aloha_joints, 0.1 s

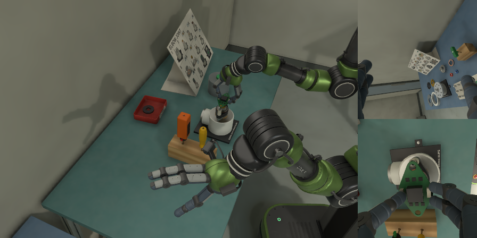R joints 3 -4 115 -17 -68 -159, 512 -276 1016, 9 -6 -99, -91 40 -10, 33, tips 0 -25 145, 12 25 147, -12 25 147. L joints 15 30 111 0 -109 0, 718 391 1312, 92 25 -32, -31 -8 -95, 126, tips 0 75 145, 12 -74 147, -12 -74 147. Torso joints 777. Base. Camera 696 751 1888, 1 -72 -70, -100 -1 0
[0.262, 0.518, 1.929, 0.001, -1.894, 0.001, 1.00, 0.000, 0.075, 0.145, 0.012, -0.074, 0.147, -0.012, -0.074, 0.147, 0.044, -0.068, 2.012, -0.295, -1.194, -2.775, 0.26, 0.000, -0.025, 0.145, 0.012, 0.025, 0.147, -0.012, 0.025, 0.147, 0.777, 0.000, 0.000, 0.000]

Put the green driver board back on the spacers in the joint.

[0.262, 0.518, 1.930, 0.001, -1.895, 0.001, 1.00, 0.000, 0.075, 0.145, 0.012, -0.074, 0.147, -0.012, -0.074, 0.147, 0.052, -0.067, 1.965, -0.299, -1.151, -2.763, 0.15, 0.000, -0.012, 0.141, 0.012, 0.015, 0.144, -0.012, 0.014, 0.144, 0.777, 0.000, 0.000, 0.000]
